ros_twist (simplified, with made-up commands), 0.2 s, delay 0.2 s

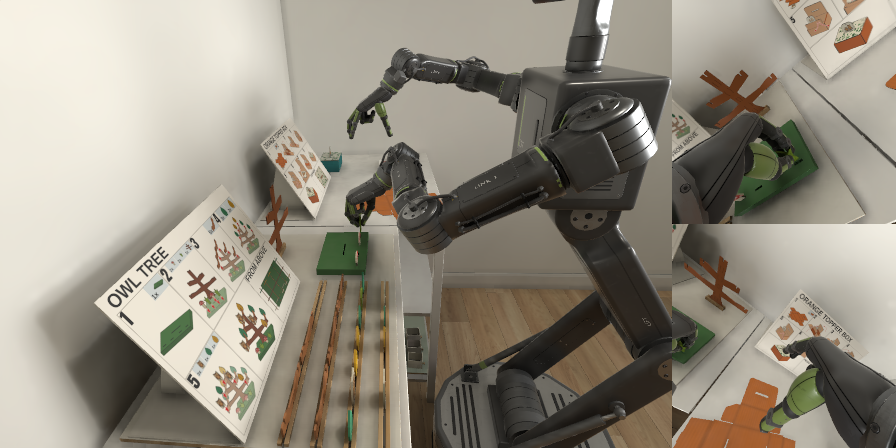R 476 -297 274, 0 0 -100, 100 8 0, 96, tips 15 -12 123, 24 105 124, 6 106 125, -10 40 66, -21 39 60. L 488 -90 75, 7 -1 -100, -100 -4 -7, 0, tips 15 -41 124, 24 -54 125, 6 -53 125, -10 -43 56, -22 -41 51. Base. Camera 339 877 554, 20 -87 -44, -98 -19 -7

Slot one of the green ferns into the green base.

right_twist: {linear: {x: 0.000, y: 0.000, z: 0.000}, angular: {x: 0.00, y: 0.00, z: 0.00}}
right_gripper: {position: 0.096}
right_thumb: {thumb_x: 0.000, thumb_y: 0.000, thumb_z: 0.000}
right_index: {index_x: 0.000, index_y: 0.000, index_z: 0.000}
right_middle: {middle_x: 0.000, middle_y: 0.000, middle_z: 0.000}
right_ring: {ring_x: 0.000, ring_y: 0.000, ring_z: 0.000}
right_little: {little_x: 0.000, little_y: 0.000, little_z: 0.000}
left_twist: {linear: {x: 0.000, y: -0.004, z: -0.008}, angular: {x: 0.00, y: 0.00, z: 0.00}}
left_gripper: {position: 0.000}
left_thumb: {thumb_x: 0.000, thumb_y: 0.000, thumb_z: 0.000}
left_index: {index_x: 0.000, index_y: 0.000, index_z: 0.000}
left_middle: {middle_x: 0.000, middle_y: 0.000, middle_z: 0.000}
left_ring: {ring_x: 0.000, ring_y: 0.000, ring_z: 0.000}
left_little: {little_x: 0.000, little_y: 0.000, little_z: 0.000}
cmd_vel: {linear: {x: 0.000, y: 0.000}, angular: {z: 0.00}}
